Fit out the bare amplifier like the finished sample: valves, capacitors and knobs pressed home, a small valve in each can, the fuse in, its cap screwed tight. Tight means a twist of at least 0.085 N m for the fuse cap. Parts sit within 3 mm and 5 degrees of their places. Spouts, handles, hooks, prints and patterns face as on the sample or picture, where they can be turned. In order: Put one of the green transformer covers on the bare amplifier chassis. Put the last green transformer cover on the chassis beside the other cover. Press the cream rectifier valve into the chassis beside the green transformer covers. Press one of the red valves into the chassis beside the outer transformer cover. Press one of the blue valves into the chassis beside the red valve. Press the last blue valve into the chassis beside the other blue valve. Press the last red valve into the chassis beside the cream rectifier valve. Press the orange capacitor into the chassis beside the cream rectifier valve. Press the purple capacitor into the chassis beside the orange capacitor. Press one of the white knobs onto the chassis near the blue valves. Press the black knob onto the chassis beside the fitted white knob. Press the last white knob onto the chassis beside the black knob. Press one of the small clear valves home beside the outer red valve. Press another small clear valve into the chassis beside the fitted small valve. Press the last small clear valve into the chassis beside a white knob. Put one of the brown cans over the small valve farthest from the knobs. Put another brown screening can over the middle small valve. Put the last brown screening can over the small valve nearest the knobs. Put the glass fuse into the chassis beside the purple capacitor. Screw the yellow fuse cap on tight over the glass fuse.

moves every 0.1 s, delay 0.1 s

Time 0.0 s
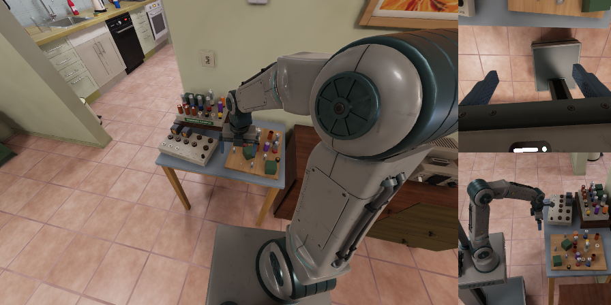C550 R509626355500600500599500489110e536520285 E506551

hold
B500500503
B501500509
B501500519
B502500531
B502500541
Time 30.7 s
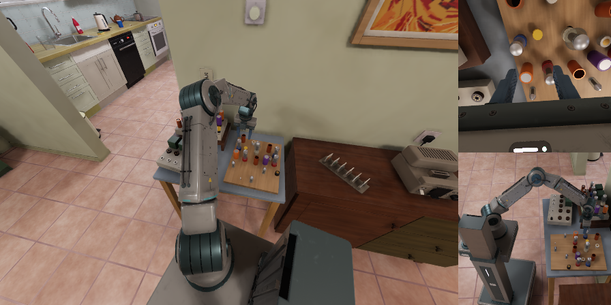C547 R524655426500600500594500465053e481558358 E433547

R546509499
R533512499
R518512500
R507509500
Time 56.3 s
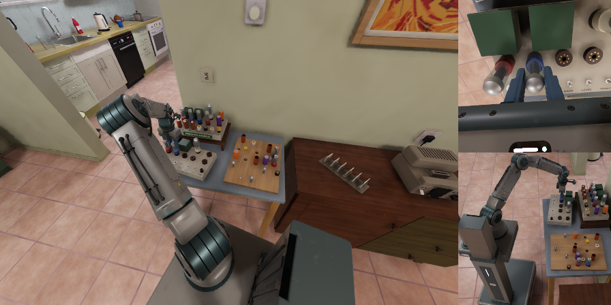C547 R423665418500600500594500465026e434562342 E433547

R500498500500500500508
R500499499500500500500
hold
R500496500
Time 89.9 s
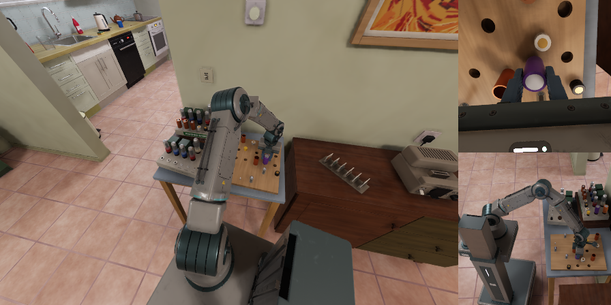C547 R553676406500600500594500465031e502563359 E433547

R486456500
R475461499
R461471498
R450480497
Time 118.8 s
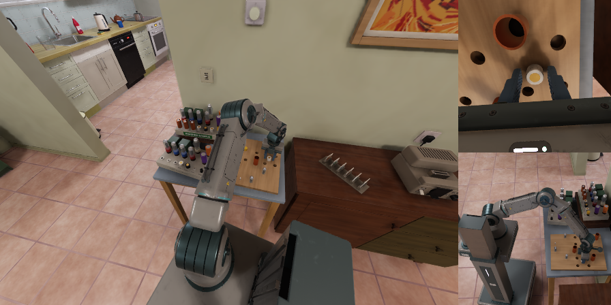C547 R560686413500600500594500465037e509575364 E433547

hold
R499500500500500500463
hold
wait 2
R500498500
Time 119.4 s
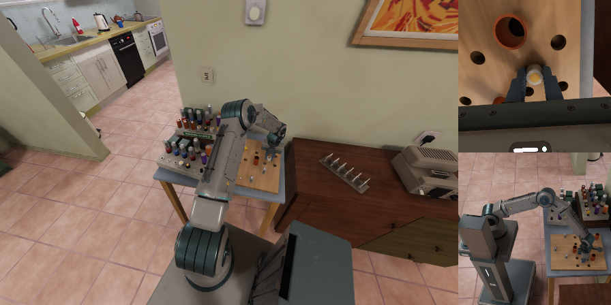C547 R560686413500600500594500465024e509575364 E433547

R500492500
R497483499
R488471497
R478463495e476471490
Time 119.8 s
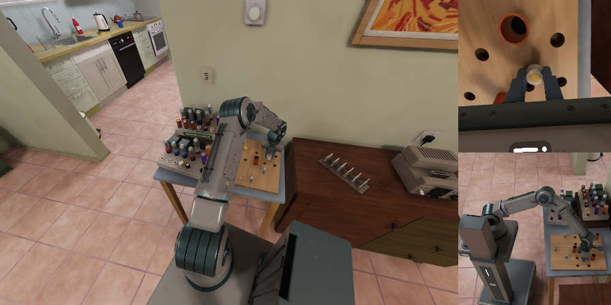C547 R559681413500600500594500465024e508573363 E433547

R465462492
R455468490
R449475489
R445481488
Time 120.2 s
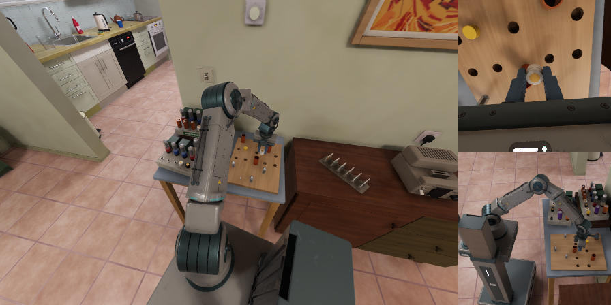C547 R544667410500600501594500465024e496560358 E433547

R444486487
R443489487
R443492487
R443493487
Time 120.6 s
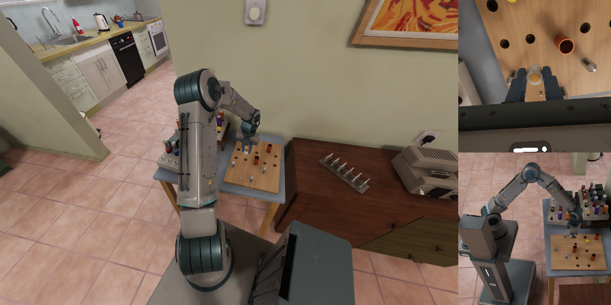C547 R521661405500600500594500465024e482549350 E433547

R443492488
R443492487
R443492487
R443493487
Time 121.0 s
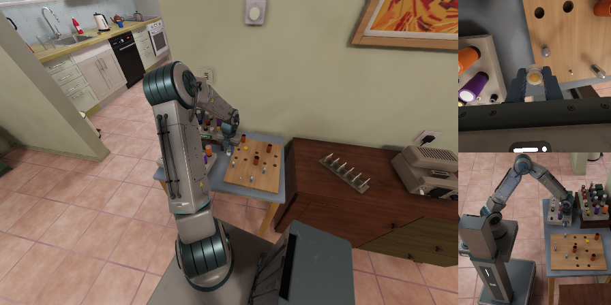C547 R498658400500600500594500465024e469542341 E433547

R443493487
R443494487
R443497488
R444502488
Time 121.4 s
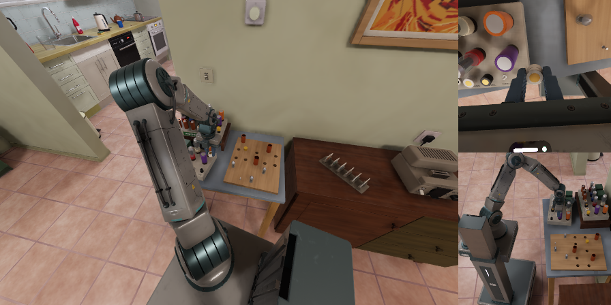C546 R474655394500600500594500465024e459538332 E433547

R450511489
R459520490e476510499
R475530494
R488534498
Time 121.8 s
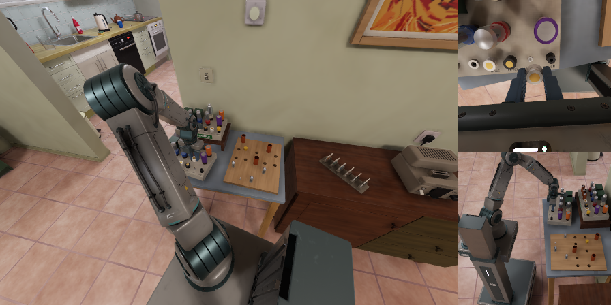C546 R455661390500600500594500465024e449539328 E433547

R497529500
R500519500
R500509499
hold
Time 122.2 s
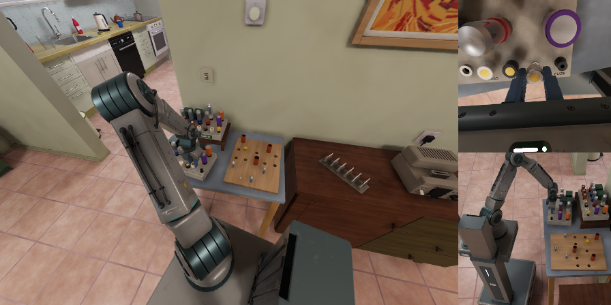C547 R453672390500600500594500465024e445545334 E433547

hold
hold
R500503500
R501508500
R501511500
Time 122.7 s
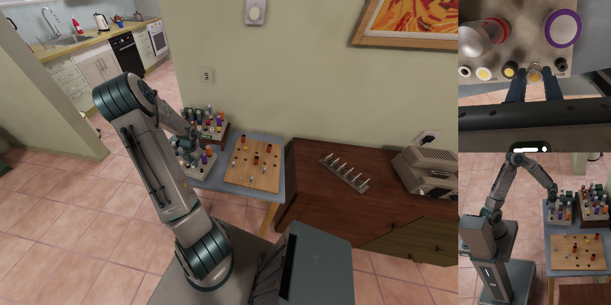C546 R453672390500600500594500465024e445545334 E433547

R500512500
R500509500
R500507500500501500500
R500505500
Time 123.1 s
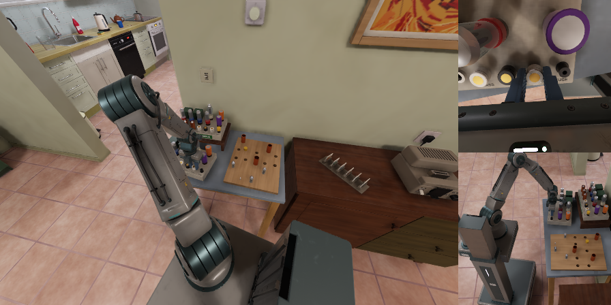C547 R454677390500600500594500465024e445548337 E433547

R500506500
R500508500
R500510499
R500510500
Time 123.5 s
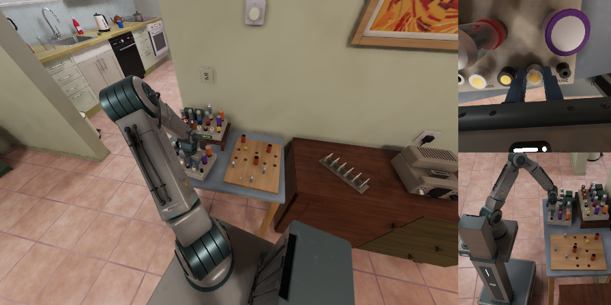C546 R454678390500600500593500464024e445548338 E433547

hold
hold
R500507500
R500504500
R500501500
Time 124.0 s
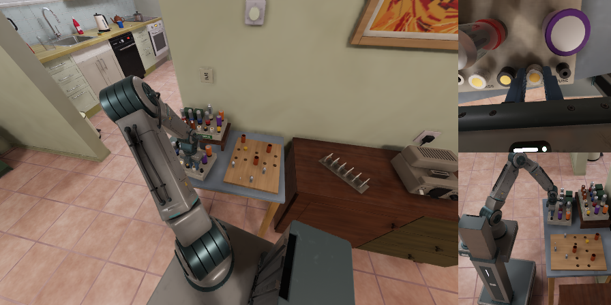C546 R454677390500600500593500464024e445548338 E433547

R500498500
hold
hold
R500498500500500500510
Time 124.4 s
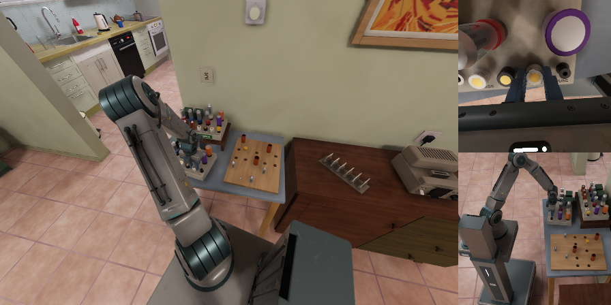C547 R454677390500600500593500464024e445548337 E433547

R500498500500500500508
R500497499
R500492499
R501484500
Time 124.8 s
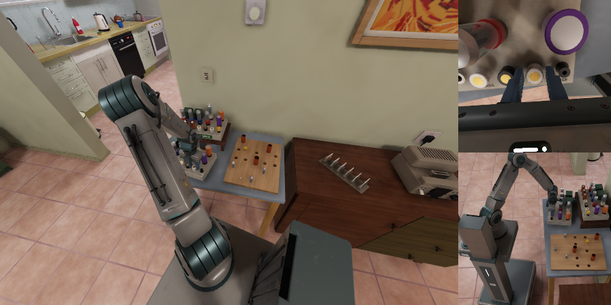C547 R454676389500600500593500464032e445548337 E433547

R506472501
R514463503
R528462505
R540469508
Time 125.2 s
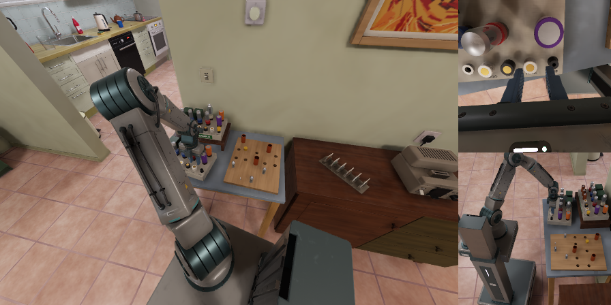C546 R457664390500600500593500464032e448542332 E433547

R550480510
R554489511
R556498510500499500500
R556504510
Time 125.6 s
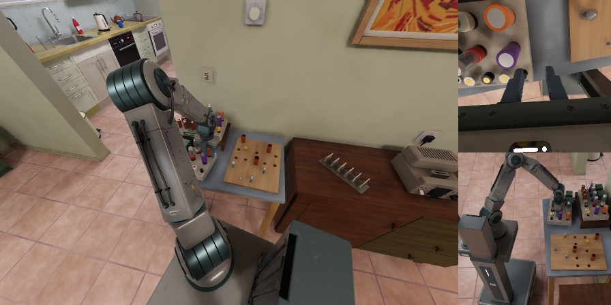C546 R478657394500600500593500464032e458538332 E433547

R554512510
R551519510
R542529508
R531537506
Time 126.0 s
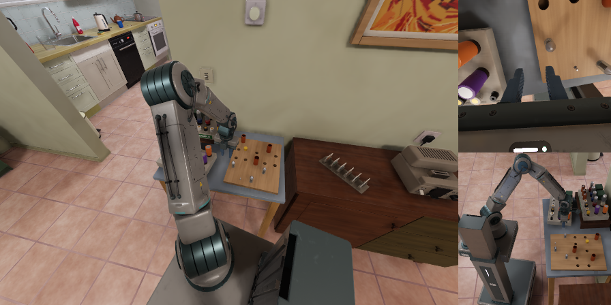C547 R500662398500600500594500465032e468542341 E433547

R517542503
R508540501
R502530500
R500519500
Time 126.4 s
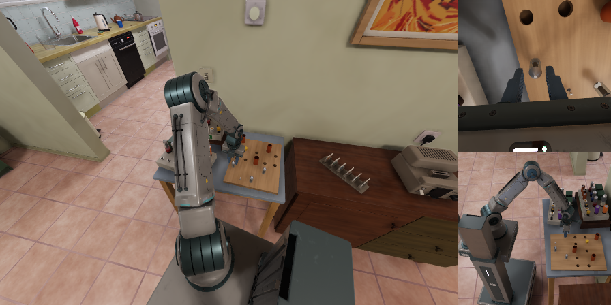C547 R506679399500600500594500465032e475551352 E433547

R500509500
hold
hold
hold
R499499500500500500468
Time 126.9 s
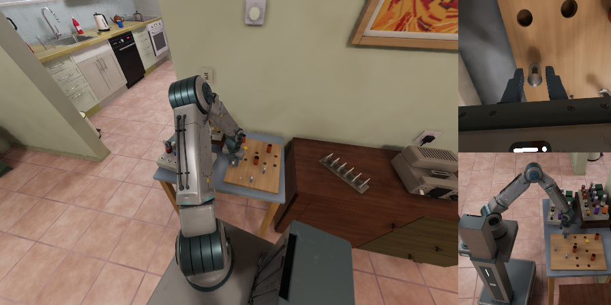C547 R506682399500600500594500465032e476554354 E433547

hold
R500500500
hold
R500496500
R500489500e494496496
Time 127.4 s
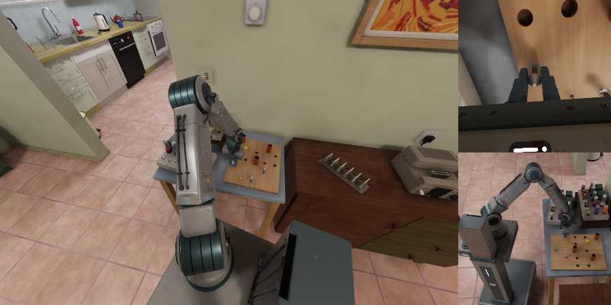C547 R506682399500600500594500465018e476554354 E433547

R499477500e491489490
R497464500e491482482
R491455501
R483454501
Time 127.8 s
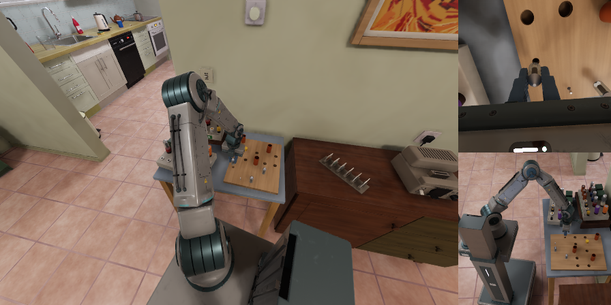C547 R506674399500600500594500465018e473549350 E433547

R472459503
R463464504
R456470504
R451477504
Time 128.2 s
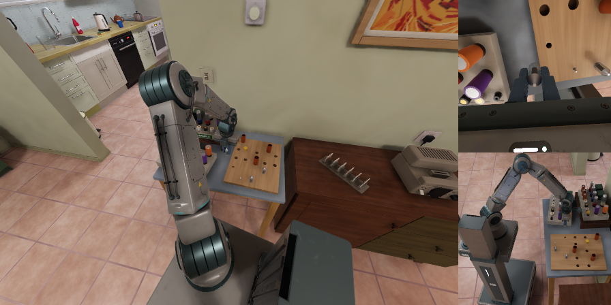C547 R495656401500600500594500465018e466541339 E433547

R448483504
R445487505
R444490505
R444494505
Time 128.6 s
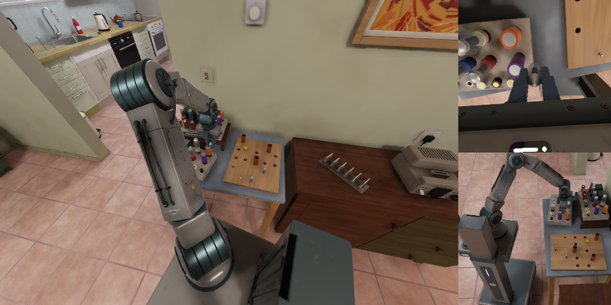C547 R474648402500600500594500465018e457538332 E433547

R444496505
R444496505
R444497504
R444499504
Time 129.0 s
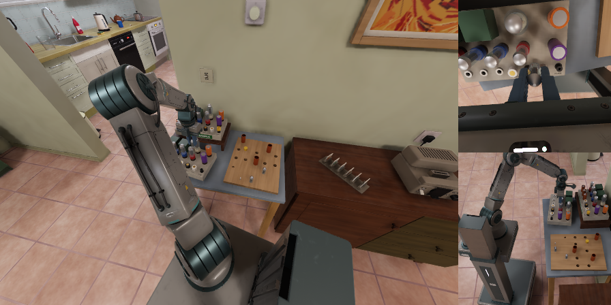C547 R451646404500600500594500465018e448540330 E433547

R444502505
R445505505
R446510505
R448516504e473524504
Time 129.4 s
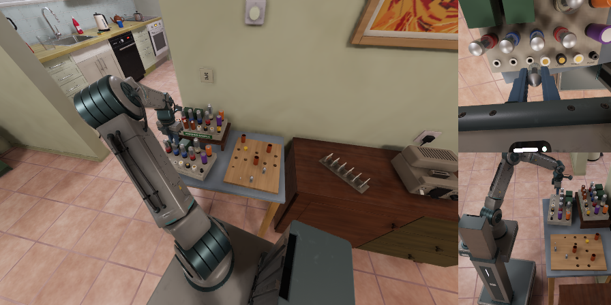C547 R428646406500600500594500465018e439546329 E433547

R454523504
R462529503
R472533503
R481536502
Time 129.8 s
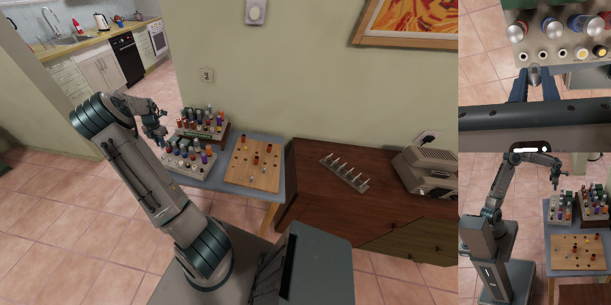C547 R409655408500600500594499465018e429556332 E433547

R490532501
R496523500
R499512500
hold
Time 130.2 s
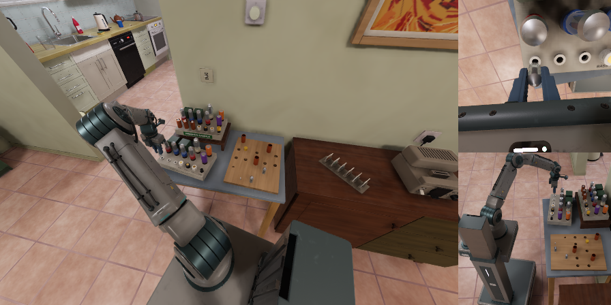C547 R404668408500600500594500465018e424564335 E433547

hold
hold
hold
R501503500
R502506500499501499500
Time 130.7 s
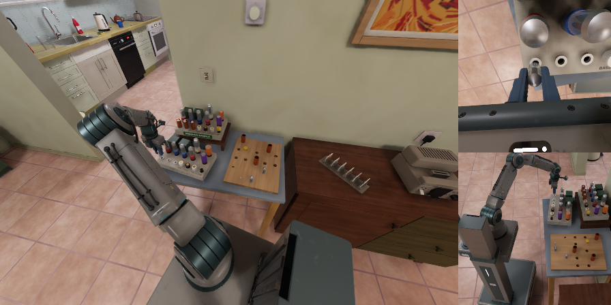C547 R404669408500600500594500465018e424565336 E433547

R502509500
R501509500500500500500
R500507499
R500508499
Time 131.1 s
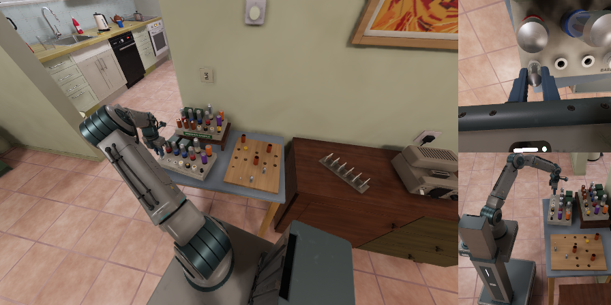C546 R404671408500600499593499464018e424566337 E433547

R500509500
R500510500
R500509500
R500510500
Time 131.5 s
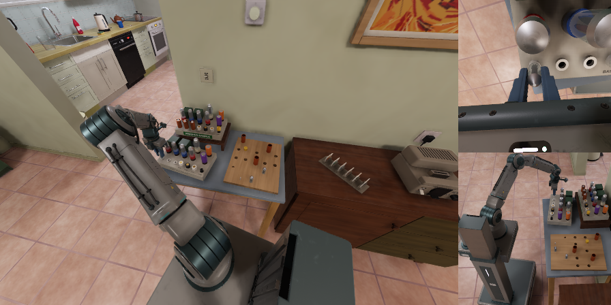C546 R404673408500600500594500465018e423567337 E433547

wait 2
R500508500
R500505500
R500502500
R500500500
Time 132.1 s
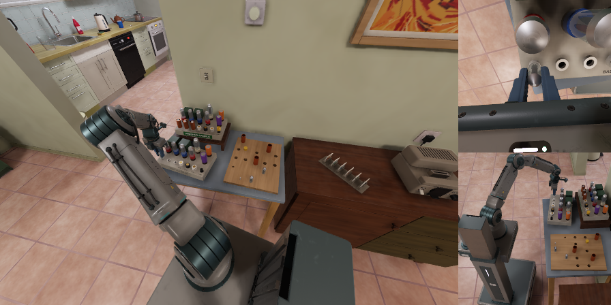C546 R404673409500600500594500465018e424567337 E433547

R500499500
hold
hold
R501499500500500500510
R501499500500500500508
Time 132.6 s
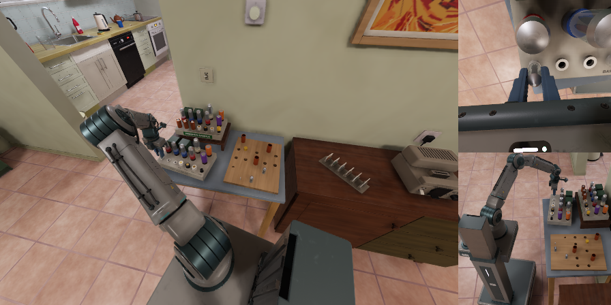C547 R404673408500600499594500465018e424566337 E433547

hold
hold
R499496500
R499489500
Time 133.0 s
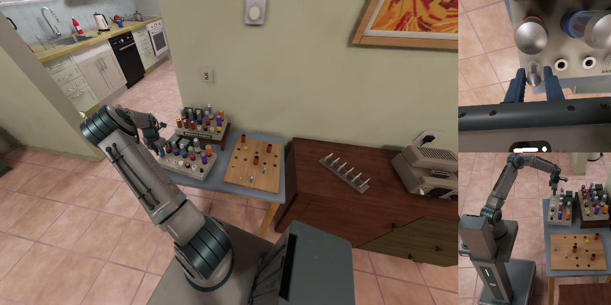C547 R404672408500600499594500465026e424566337 E433547

R500479500
R502469499
R509466497
R521471494
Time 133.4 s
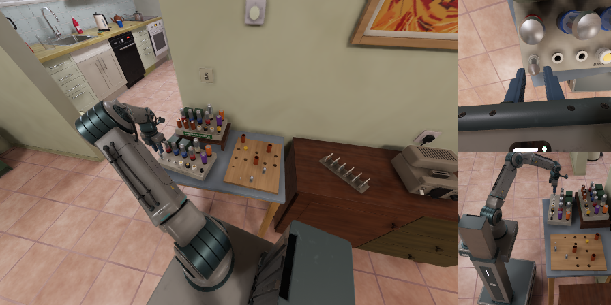C547 R405663408500600500594500465026e425562335 E433547

R536481491
R547490488
R553497486
R554501485e520480495
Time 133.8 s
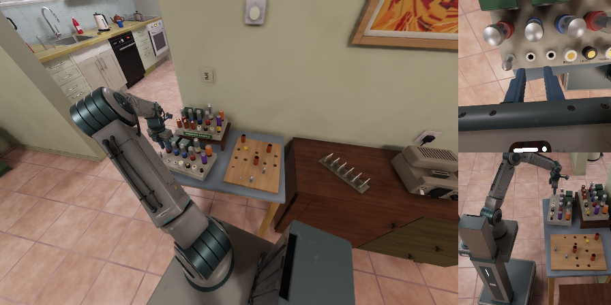C547 R420656404500600500594500465026e432552331 E433547

R555503485e520482497
R555504485e522484499
R555504485500500500506e524486500
R555504485
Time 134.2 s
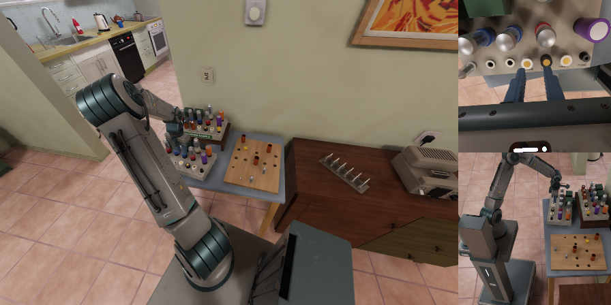C546 R443657398500600500594500465026e441544329 E433547

R555504485
R555504486
R555505486
R555504485
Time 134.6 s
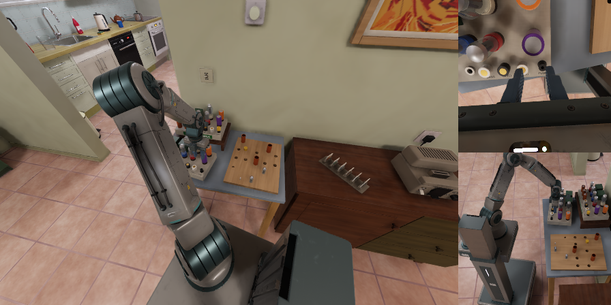C547 R465659392500600500594500465032e452539330 E433547

R555504485
R555504485
R555504485
R555504485
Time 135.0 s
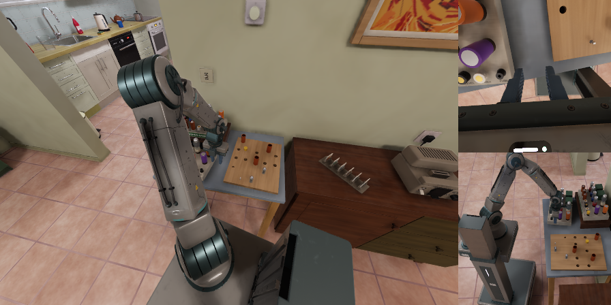C547 R488660386500600500594500465032e463536332 E433547

R555504485
R555505485
R554507486
R553510486
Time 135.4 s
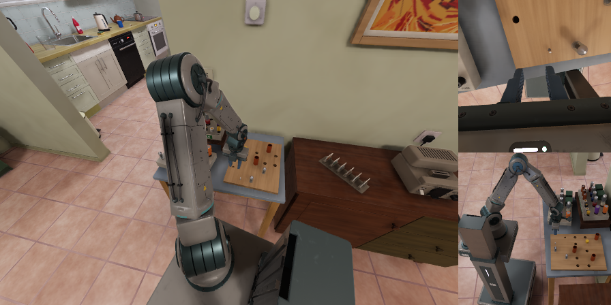C547 R511662380500600500594500465032e476535334 E433547

R547516488
R537523490
R523529494
R511534497
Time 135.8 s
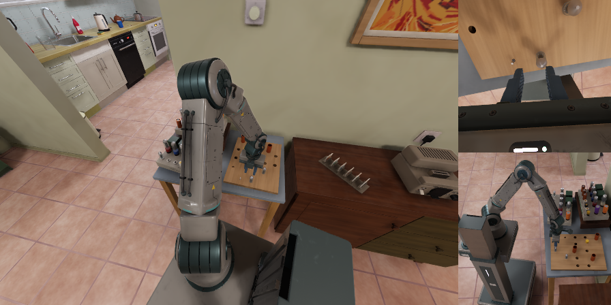C547 R528670375499600500594500465032e488539340 E433547

R503531499
R500523500
R499512500
R499505500
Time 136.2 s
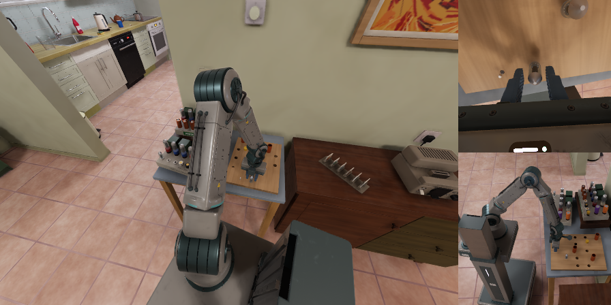C547 R530681374500600499594500465032e495546347 E433547

hold
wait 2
R501500499
R501500499500500500468
R501500499
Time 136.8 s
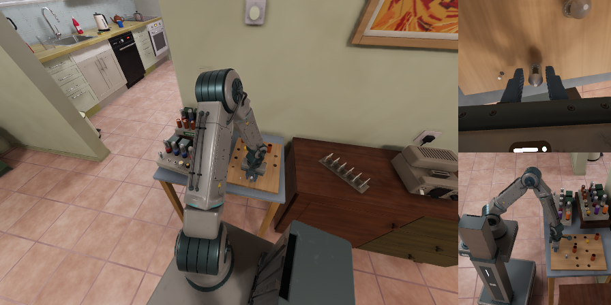C547 R530682374500600500594500465032e495547347 E433547

hold
hold
hold
hold
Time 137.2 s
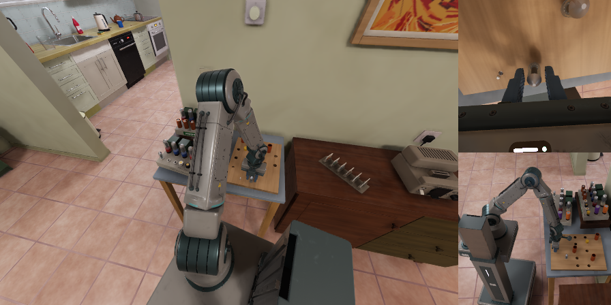C547 R530682374500600500594500465018e496547347 E433547

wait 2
R500499500
R500493500
R498484501
R489474503
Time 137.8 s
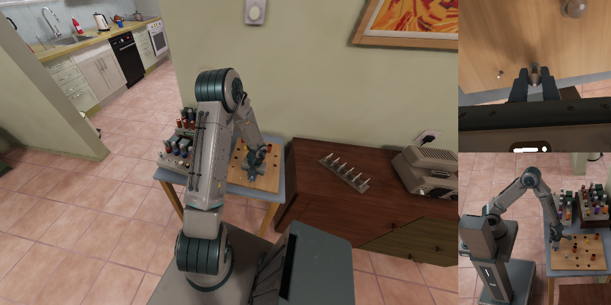C547 R530680374500600500594500465018e495546347 E433547

R477468506
R463471509
R453478512e460488486
R447486514
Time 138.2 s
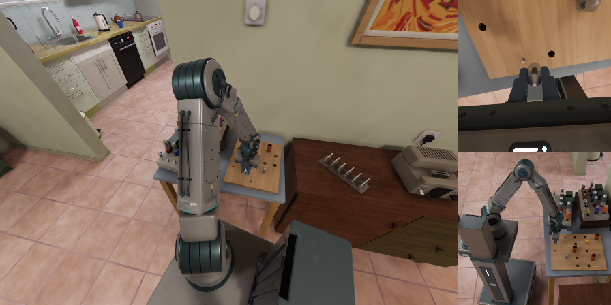C546 R519669377500600500594500465018e485539340 E433547

R444491515
R444494514
R444496515
R444497515
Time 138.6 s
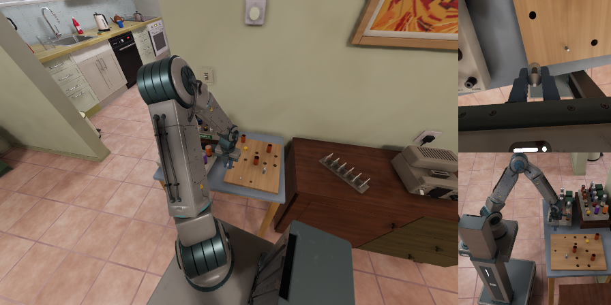C547 R496665383500600500594500465018e470537336 E433547

R444497514
R445496514
R445497514
R445497515
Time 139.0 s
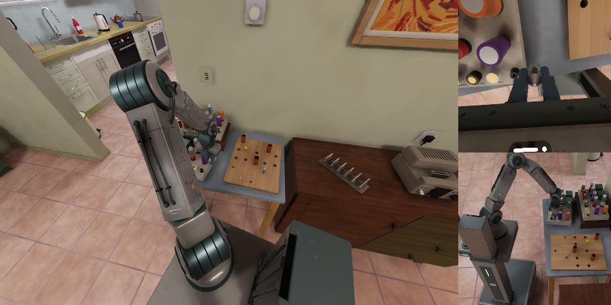C546 R473664389500600500594500465018e458539333 E433547

R444497515
R444497514
R444497514
R445497514
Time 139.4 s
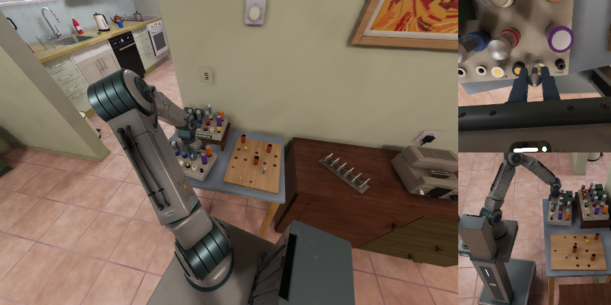C547 R450662395500600500594500465018e446543331 E433547

R445497515
R445499515
R446503514
R453510512e475524504
